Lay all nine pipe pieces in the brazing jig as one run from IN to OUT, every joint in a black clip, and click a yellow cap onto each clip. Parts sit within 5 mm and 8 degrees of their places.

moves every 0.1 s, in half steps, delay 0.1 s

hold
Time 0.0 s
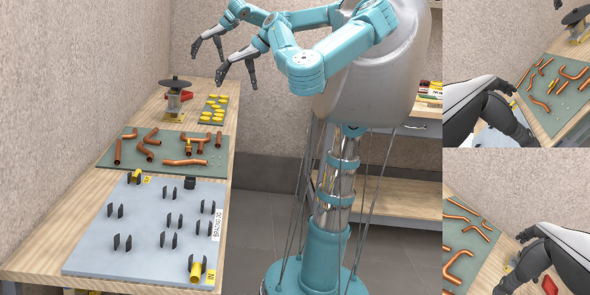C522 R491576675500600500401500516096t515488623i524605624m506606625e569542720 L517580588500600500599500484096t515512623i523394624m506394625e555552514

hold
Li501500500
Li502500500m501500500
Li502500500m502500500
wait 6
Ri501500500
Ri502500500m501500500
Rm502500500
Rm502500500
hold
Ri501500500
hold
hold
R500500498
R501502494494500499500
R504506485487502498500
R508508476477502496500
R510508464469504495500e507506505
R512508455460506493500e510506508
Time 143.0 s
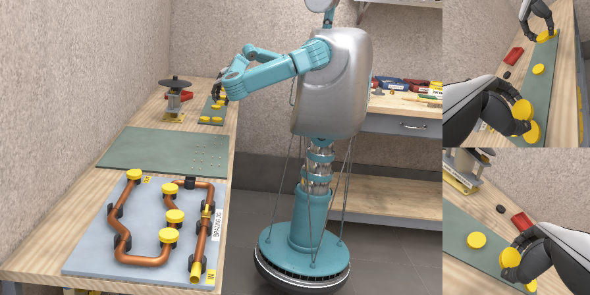C522 R516634790500600500403500524041t516516624i524572625m506571625e607598812 L510635730500600500567500426041t515484624i525428625m507427625e520594641

R521508384500492500500 L503504486499516498500
R521506397500492500500 L501500497499504498500
R516504421 L500500500
R510504452499496498500
R504502479
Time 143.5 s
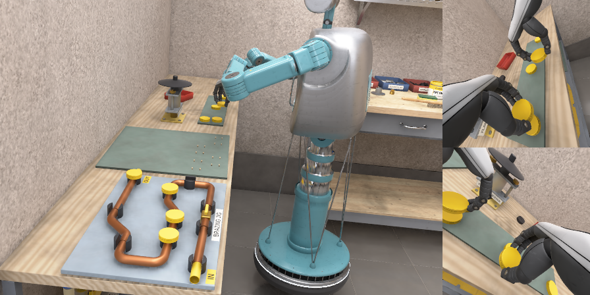C522 R522635764500600500402500518041t516516624i524572625m506572625e601605804 L511635727500600500558500418041t515484624i525428625m507427625e519593634

R500500496 Lt504472493
hold
hold
hold
B500504502
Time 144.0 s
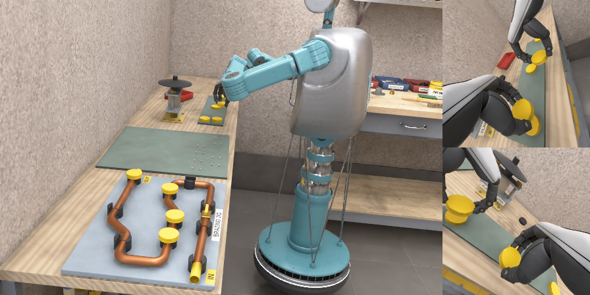C522 R522635763501600500402500517041t516516624i524572625m506572625e601605804 L511635727500600500558500418041t516484625i525428625m507428625e519593634

B501509505
B502515508
B502522511
B503528514
B503534517
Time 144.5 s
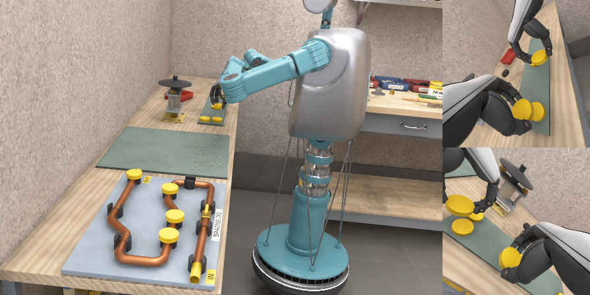C522 R515635751500600500401500514041t516516624i524572625m506572625e592605794 L505635714500600500561500420041t516484625i525428625m507428625e517593622

B503539520
B504544522
B504549525
B504553527
B505557529
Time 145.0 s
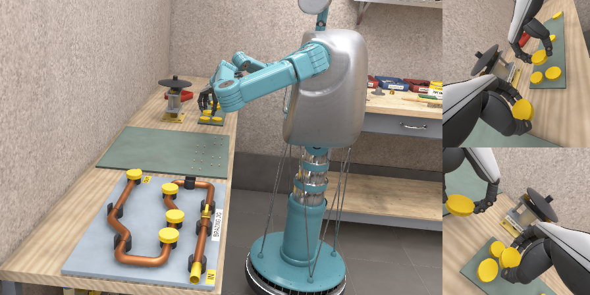C522 R499635718501600500400501505041t516516624i524572625m506572625e572605768 L492635681500600500567500426041t516484625i525428625m507428625e512593589

B505561531
B505564533
B505567535
Rt501528493m501488496 B505569536
B505570536
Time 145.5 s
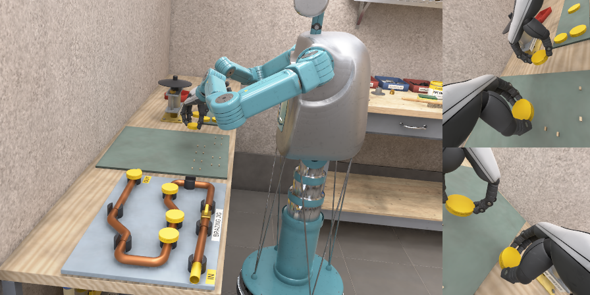C522 R481635669501600500400501492041t515516624i524572625m506572625e547605728 L479635631500600500576500435041t516484625i525428625m507428625e511593543

B505571536
B505572536
B505572537
B505571537
B506569536
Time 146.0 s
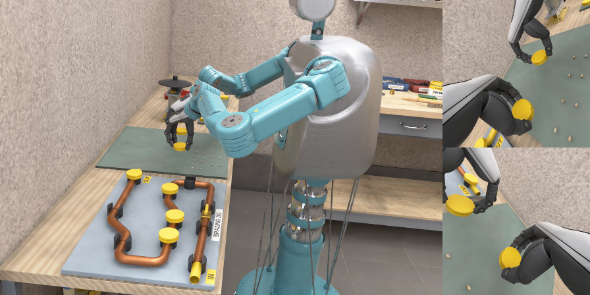C522 R469635612501600501402501478041t515516624i524572626m507572625e526605680 L473635575500600500585500447041t516484625i525428625m507428625e517593492

B506567534
B505565533
B504562532
B504559530
B505555528
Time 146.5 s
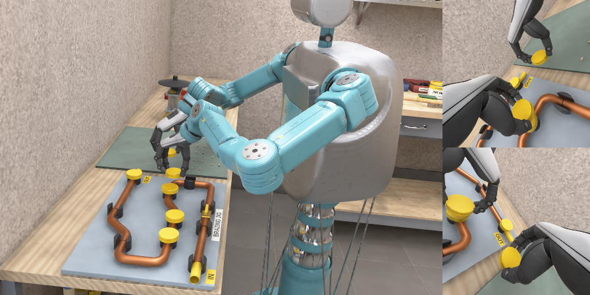C522 R465635566500600501406501467041t515516624i524572626m507572625e515605644 L473635529500600500590500457041t516484625i525428625m507428625e525593456

B505551526
Rt503527494m499487496 B504546524
B503541521
B503536518
B503530516
